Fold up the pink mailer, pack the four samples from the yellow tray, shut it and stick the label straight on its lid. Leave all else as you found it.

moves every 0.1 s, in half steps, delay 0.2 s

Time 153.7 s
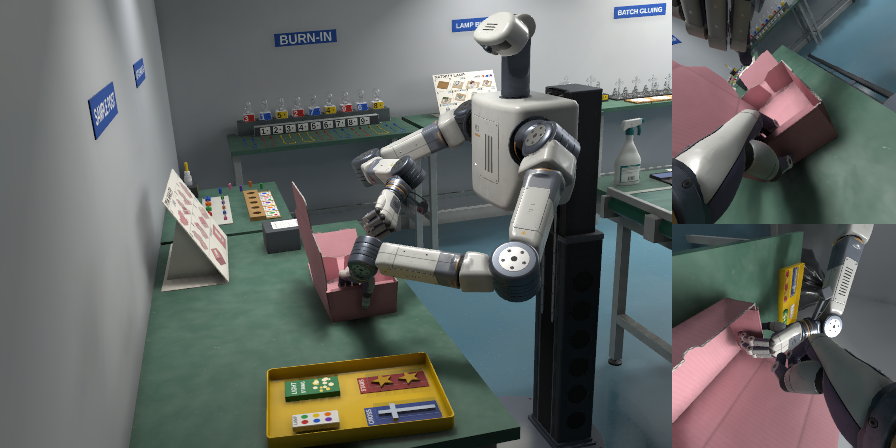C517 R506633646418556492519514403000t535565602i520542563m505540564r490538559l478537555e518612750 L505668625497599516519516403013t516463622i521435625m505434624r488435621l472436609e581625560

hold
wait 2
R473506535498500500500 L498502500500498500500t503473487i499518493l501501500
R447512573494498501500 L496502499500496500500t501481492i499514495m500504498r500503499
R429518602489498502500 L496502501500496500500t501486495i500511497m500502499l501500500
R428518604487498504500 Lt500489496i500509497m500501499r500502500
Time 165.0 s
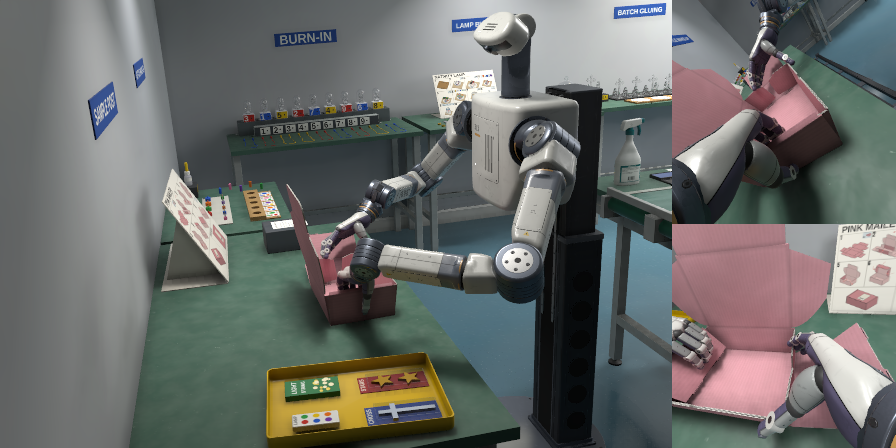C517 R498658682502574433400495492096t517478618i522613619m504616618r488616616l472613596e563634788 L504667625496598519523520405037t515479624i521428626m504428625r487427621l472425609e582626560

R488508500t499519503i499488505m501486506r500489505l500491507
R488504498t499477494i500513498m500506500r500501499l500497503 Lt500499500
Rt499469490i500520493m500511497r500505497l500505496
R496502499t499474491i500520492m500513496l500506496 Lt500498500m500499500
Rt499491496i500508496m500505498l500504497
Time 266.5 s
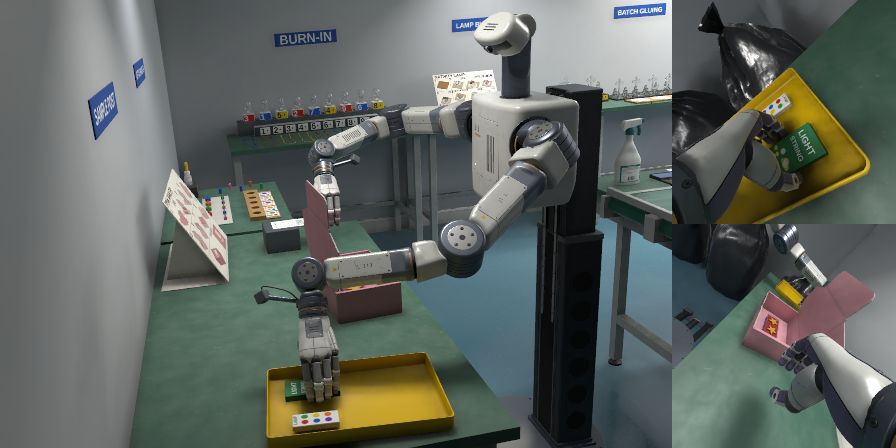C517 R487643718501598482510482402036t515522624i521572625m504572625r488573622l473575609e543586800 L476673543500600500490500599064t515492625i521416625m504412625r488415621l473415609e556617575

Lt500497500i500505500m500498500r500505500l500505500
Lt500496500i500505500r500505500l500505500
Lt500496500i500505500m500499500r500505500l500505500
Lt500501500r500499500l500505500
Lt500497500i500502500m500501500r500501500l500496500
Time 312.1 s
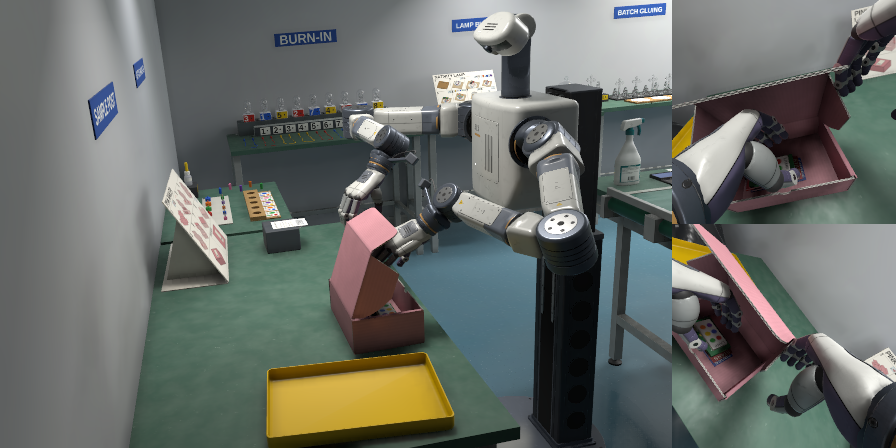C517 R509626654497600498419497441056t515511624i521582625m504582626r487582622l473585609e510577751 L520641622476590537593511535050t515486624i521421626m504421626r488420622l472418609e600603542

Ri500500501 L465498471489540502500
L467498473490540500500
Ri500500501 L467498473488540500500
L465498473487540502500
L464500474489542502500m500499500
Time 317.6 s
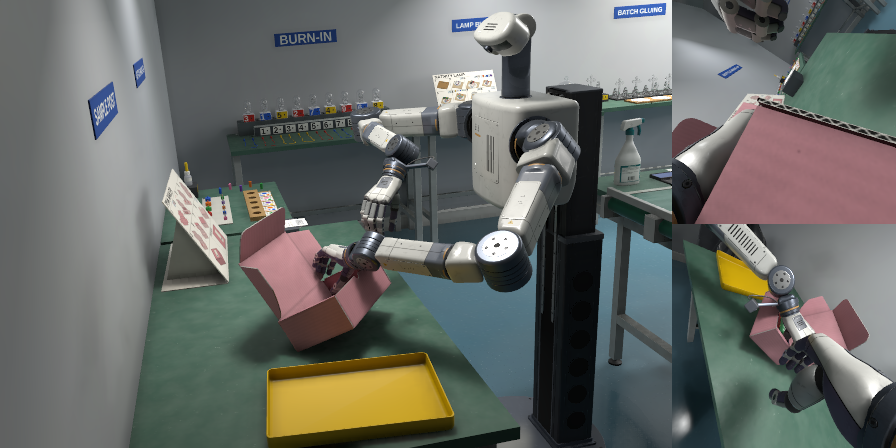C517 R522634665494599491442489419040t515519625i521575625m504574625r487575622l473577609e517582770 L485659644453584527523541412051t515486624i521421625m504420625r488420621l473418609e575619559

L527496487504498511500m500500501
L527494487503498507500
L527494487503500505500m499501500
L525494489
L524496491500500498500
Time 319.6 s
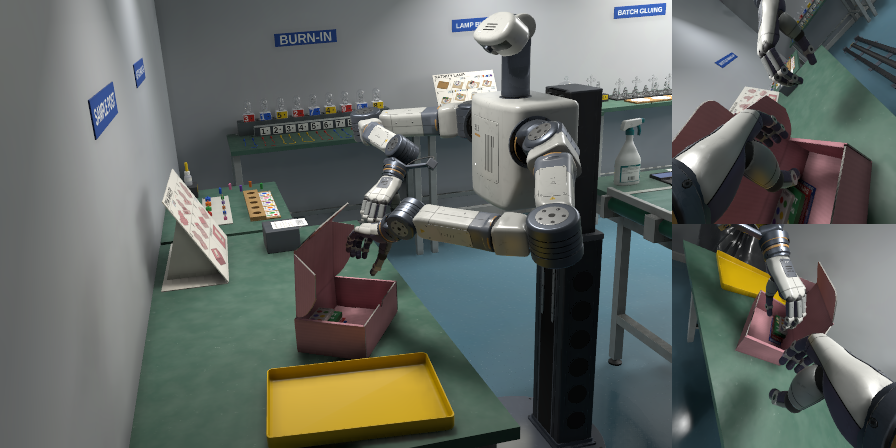C517 R522634665494599491442489419040t515519625i521575625m504574625r487575622l473577609e517582770 L509640623468593519536530412051t515486624i521421625m504421625r488420621l473418609e595600542

L545486417492466488500
L549490426492464490500
L550492435492462490500
L549492436492462490500
L549494436489462492500
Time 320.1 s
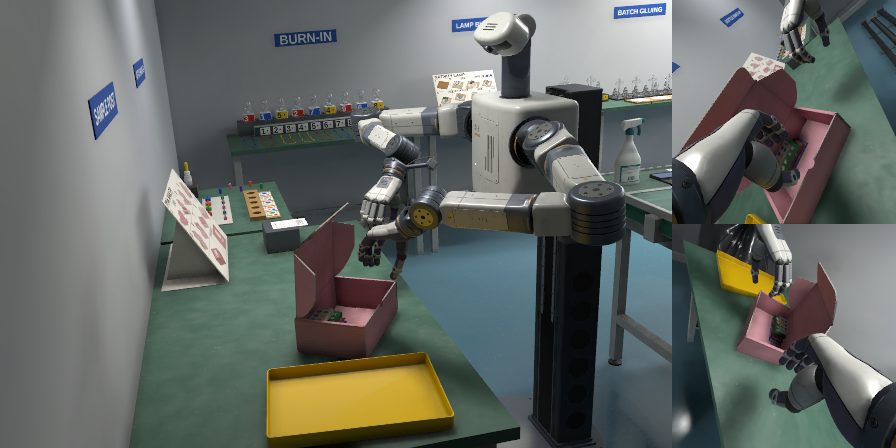C517 R522634665494599491442489419040t515519625i521575625m504574625r487575622l473577609e517582770 L519635601477597507560520422051t515486624i521421625m504421625r488420621l473418609e613588537

L547494440491464492500
L533496460495476495500
hold
hold
hold
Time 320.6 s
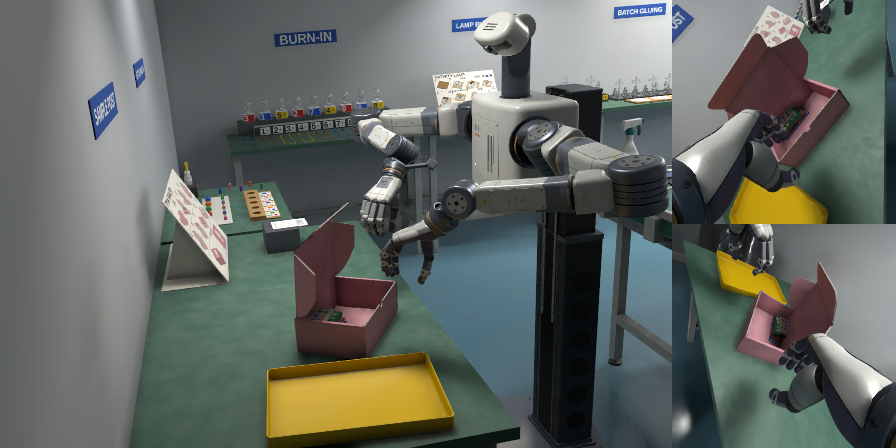C517 R522634665494599491442489419040t515519625i521575625m504574625r487575622l473577609e517582770 L530634586483598495581511443051t515486624i521421625m504421625r488420621l473418609e629577538

hold
R491512464500490500500t500505500i500495500m500495500r500495500l500496500
R480524425500482500500
R473534401500476500500t500501500i500499500m500499500l500496500e467508412
R471536398500476500500t500505499i500498500m500499500
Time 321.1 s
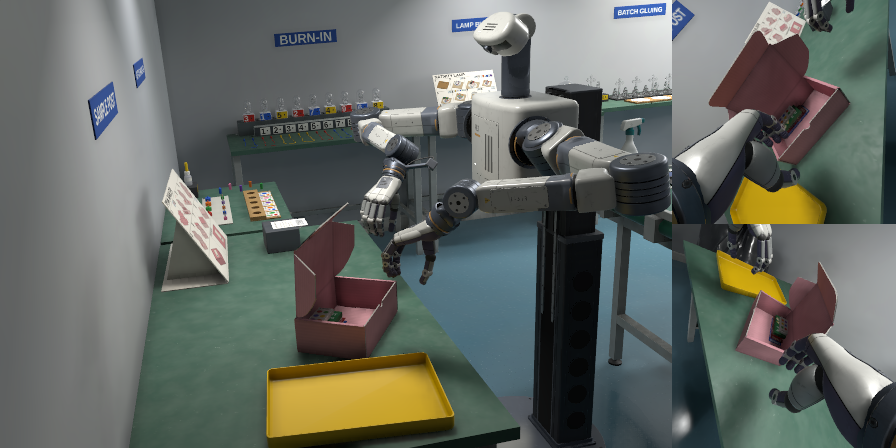C517 R522634663494599491444489418038t515520625i521574625m504573625r487574622l473576609e516583769 L530634586484598495581510443051t515486624i521421625m504421625r488420621l473418609e630577538

R473540403500476500500t500500499i501500500m500501500
R477546412500476500500t500505499i500497500m500498500
R482568437500482502500t501509498i500495499m500497499
R489588463t501512498i499493499m500496499
R495592487498498500500t500496501i500501500m500501500e507556483
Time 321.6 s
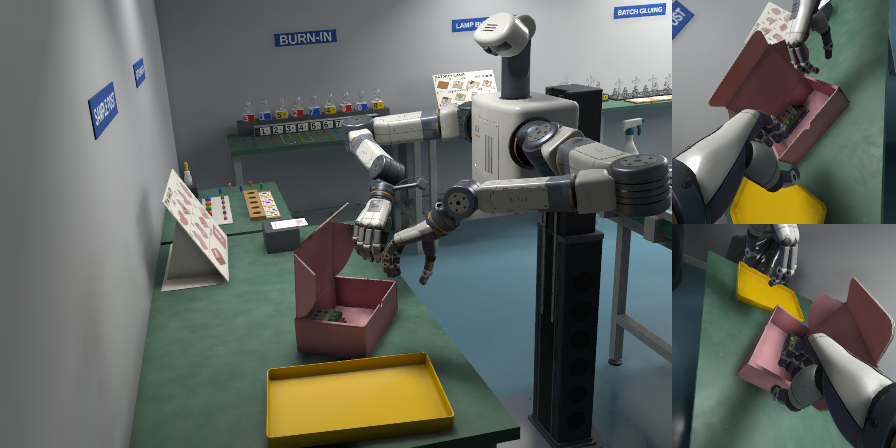C517 R516644640496600491461490408030t515525624i521570625m504570625r487570622l473572609e510586748 L530634586484599495581510443051t515486624i521421625m504421625r488420621l473418609e630577538

R498578498m500502501
R500554502t499491502
R502534500
R500516498t500499500
R500506500
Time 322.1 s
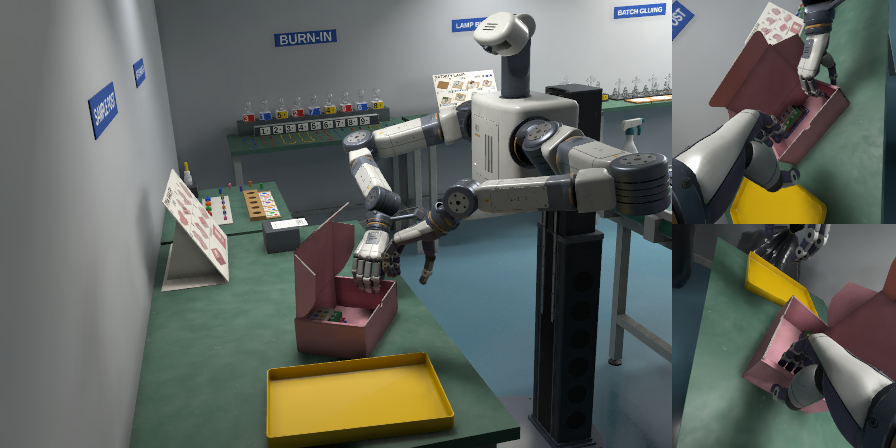C517 R514662635497599490465490407029t515525624i521569625m504569625r487570622l473572609e511597743 L530634586484599495581510443051t515486624i521421625m504421625r488420621l473418609e630577538

hold
hold
hold
hold
hold
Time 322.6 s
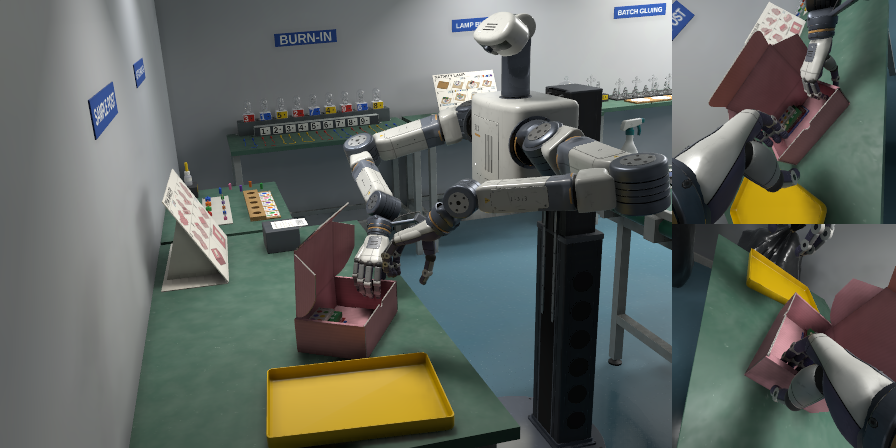C517 R514664635496599490465489407030t515524624i521569625m504570625r487570622l473572609e511599743 L530634586484599495581510443051t515486624i521421625m504421625r488420621l473418609e630577538

R502500500
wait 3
Rt500504500i500496500m500495500r500495500l500495500
hold
Rt500504500i500496500m500495500r500495500l500495500
Rt500504500i500496500m500495500r500495500l500495500
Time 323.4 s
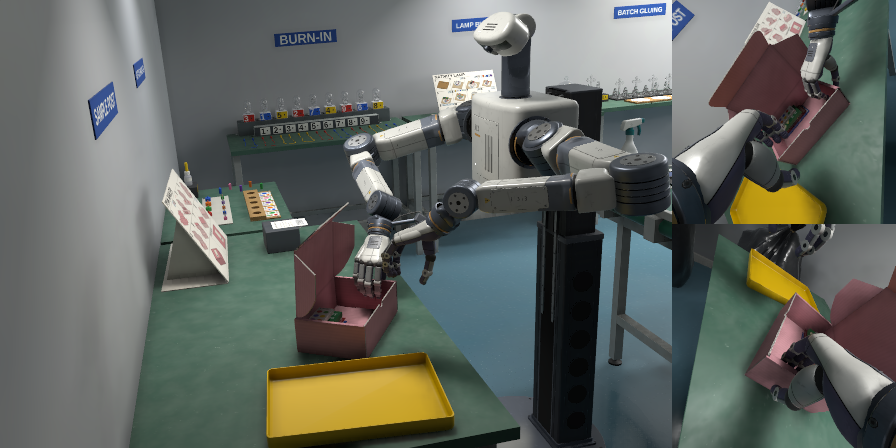C517 R515664635496599490465489407026t515526624i521567625m504567625r487567622l473569609e511599743 L530634586484599495581510443051t515486624i521421625m504421625r488420621l473418609e630577538

Ri500496500m500495500r500495500l500495500
Rt500503500i500496500m500495500r500495500l500495500
Rt500504500i500496500m500495500r500495500l500495500
Ri500496500m500495500r500495500l500495500
Rt500504500i500496500m500494500r500495500l500494500
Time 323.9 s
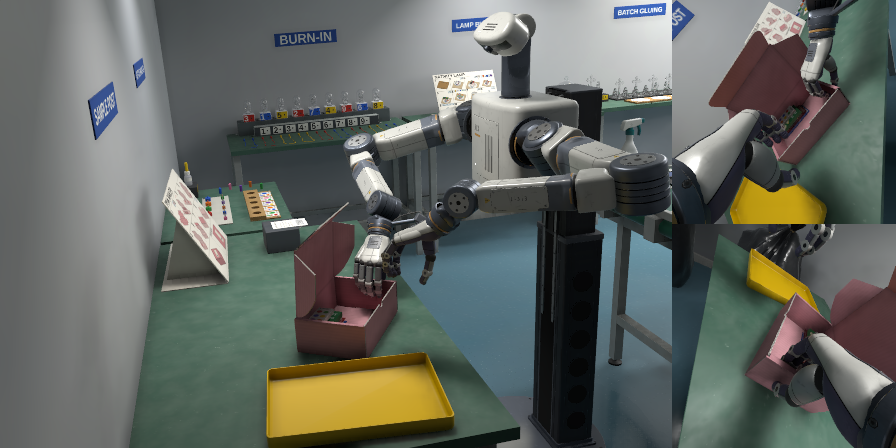C517 R515664635496599490465489407014t515531624i521561625m504559626r487560622l473562609e511599743 L530634586484599495581510443051t515486624i521421625m504421625r488420621l473418609e630577538

Rt500502500i500496500m500499499r500494500l500494500
Rt500499500i500495500m500500499r500500499
Ri500495500l500500499
Rt500502499i500497500r501499499l500500499
Rt501512497i500496498m500497499r501499500l500498499
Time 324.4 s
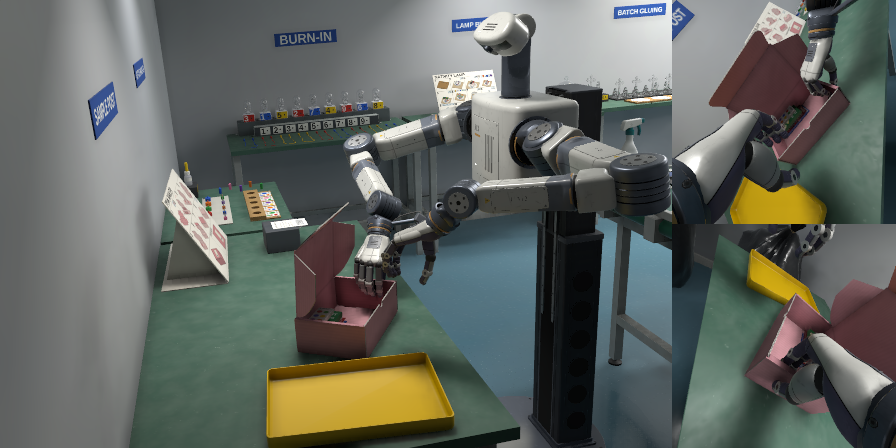C517 R515664635496599490465489407008t515532625i521555626m504556625r487556622l472555610e511599743 L530634586484599495581510443051t515486624i521421625m504421625r488420621l473418609e630577538

Rt502521493i499491496m500495498l500499500
Rt502527490i499487494m501493497r500497499l501498500
Rt502525490
Ri499486494r500496498l501497499
R500500500500500500500
hold
Rt502525490
hold
R500500502
R498498510500498500500
R495498524500494500500
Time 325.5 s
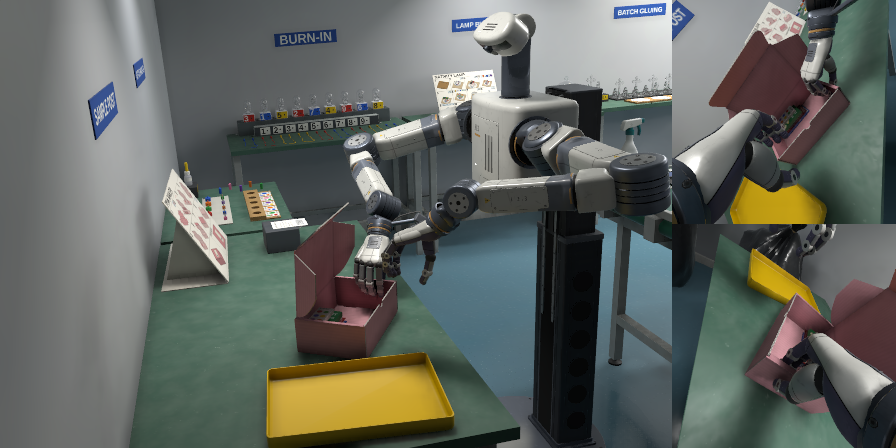C517 R515664635496599490466490407004t516535624i523554625m505555625r487555621l473556609e511599743 L530634586484599495581510443051t515486624i521421625m504421625r488420621l473418609e630577538

R492498541500488500500
R489498557498484500500
R484498570498480502500
R482500578500476500500e506440562
R481500584500472500500e504416550
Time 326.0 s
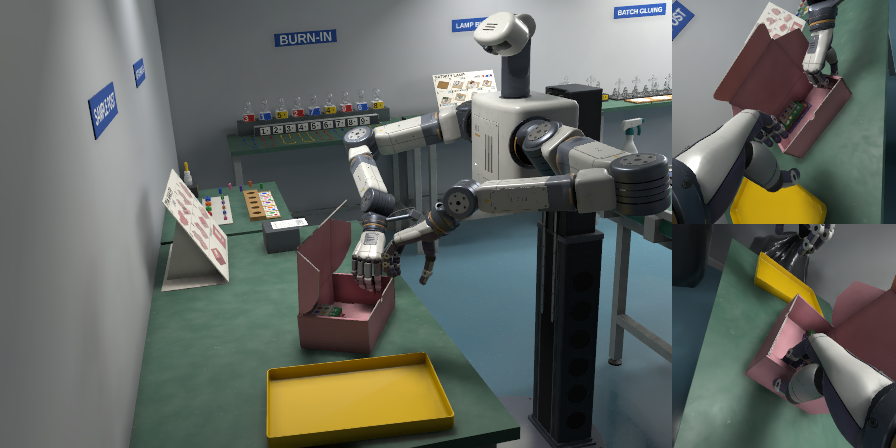C517 R513664644498599490474489404004t516535624i523554626m505555625r487555621l473555609e512595749 L530634586484599495581511443051t515486624i521421625m504421625r488420621l473418609e630577538

R481500586500472500500e503400537
R480500580500474500500e508416530 Le500500500
R480500569502478500500i497485493l500499500e513454535 Le502500500
R479500563500480500500e523508558
R481500565500478500500e536550577
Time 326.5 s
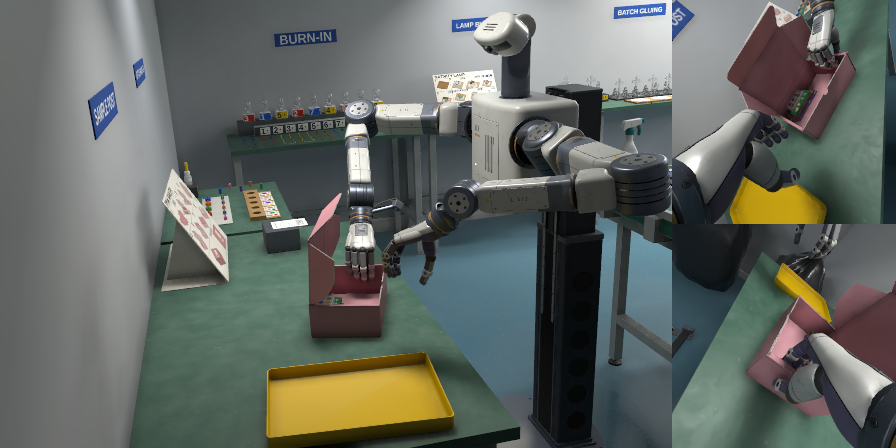C517 R508664665499599490497490401004t516536624i522555626m505555625r487554621l473555609e514575763 L530634586484599495581511443051t515486624i521421625m504421625r488420621l473418609e630577538

R480500571500476500500e542560578
R482500570500474500500e537544560
R483500562500476500500e530528545
R486498548500480500500
R488498538500486500500
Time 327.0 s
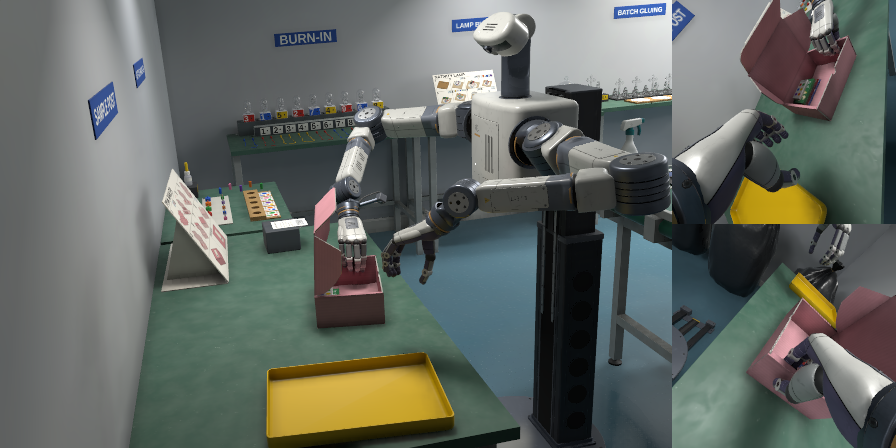C517 R504664679501599489514489402004t516536624i520555626m505555625r487554621l473554609e521584777 L530634586484598495581510443051t515486624i521421625m504421625r488420621l473418609e630577538

R491498523500492500500
hold
hold
hold
R493500496
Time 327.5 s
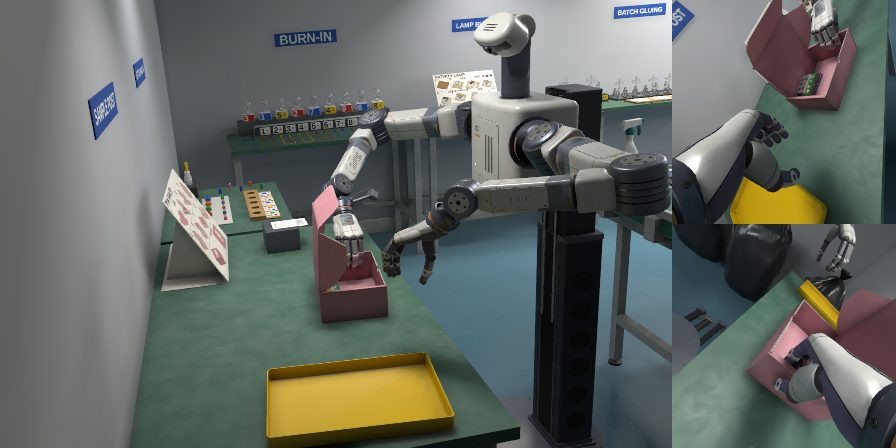C517 R502664686502599490522489403004t516536624i520556626m505555625r487554620l473554609e524587781 L530634586484599495581510443051t515486624i521421625m504421625r488420621l473418609e630577538

R482500496
R469500494500502500500
R461500492500504500500
R461500490500504500500
R465500491500504500500
R471500494
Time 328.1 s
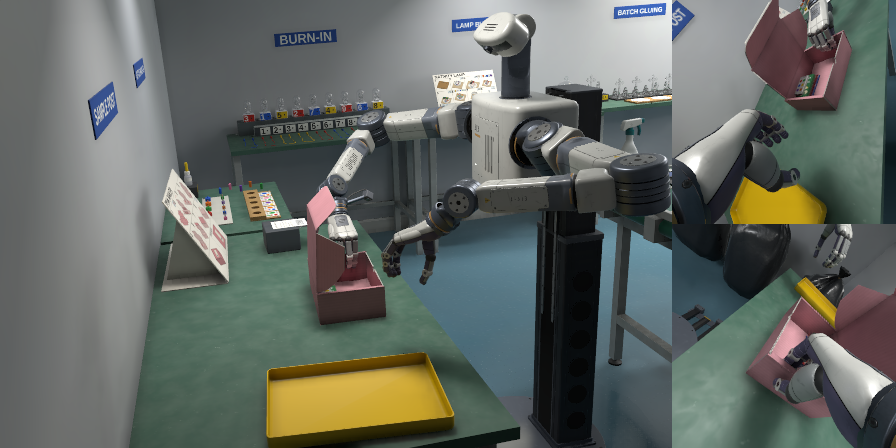C517 R497664685502599490521489403004t516536624i520555625m505555625r487554621l473554609e523588779 L530634586484599495581510443051t515486624i521421625m504421625r488420621l473418609e630577538

R478500496t501523491i500484493m500493497l500498499
R486500497500502500500
hold
hold
R500500500
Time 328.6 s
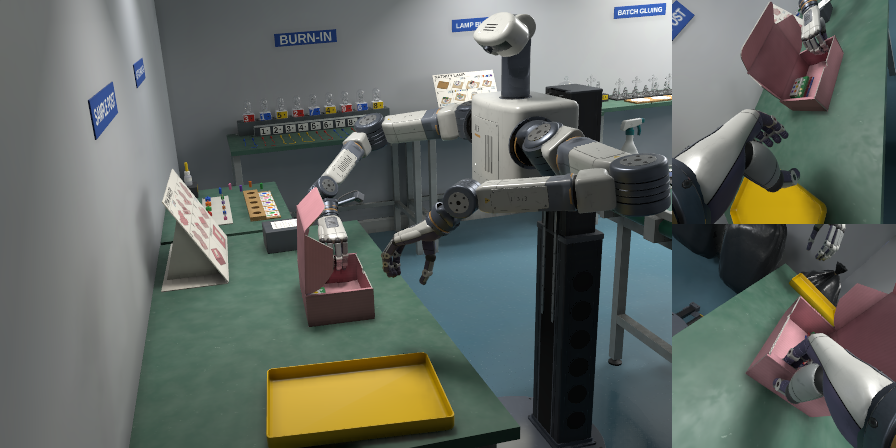C517 R490664683502599490520490402004t516536624i521555625m504555625r487554621l473554609e521590776 L530634586484599495581510443051t515486624i521421625m504421625r488420621l473418609e630577538

hold
Rt500513496i499492497m500497498r500499500l500499500 L496498501502494500500t500489500i500511500m500511500r500511500l500511500
Rt500501500i500500501m500499500r500499500l500501500 L491496506508486502500t501490500i500505500m500502500r500506500l500506500
Rt500498500i500502500m500502500r500502500l500502500 L485494511514478501500t500497500i500503500m500503500l500502500
Rt500496500i500504500m500504500r500504500l500503500 L483494513516476501500t500498500i500504500m500505500r500504500l500504500
R500500500t500491499i500512499m500510499r500511500l499513500 L483492513516474501500t500498500m500505500l500504500
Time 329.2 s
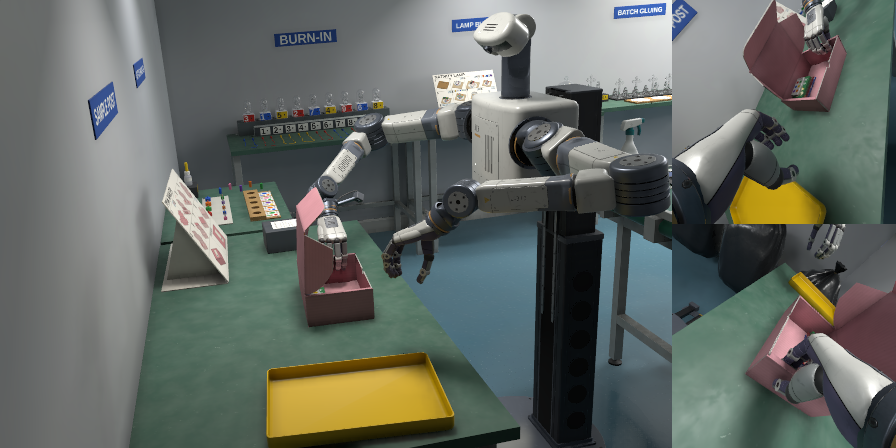C517 R490664683502599490519490402006t516535625i521555626m504555625r487555621l473554609e521590776 L529633586483599496584512446037t515479624i521427626m504427625r488427622l473425609e629577538

R502498500t499490499i500513499m500512500r500510500l500511500 L483492513516474501500m500505500l500504500
R504486501t499494500i500508500r500509500l500508500 L485492513516476501500t500495499i500504499
R506470501t500499500l500506500e502478509 L485494513516476501500t501482496i500510498m500505499
R509446504500506500500m500501500l500504500e507462518 L485494513516476501500t500497500i500503500m500501500
R515420509498514498500t500501500e514448529 L483494513516474501500t500504502i500497501m500499501
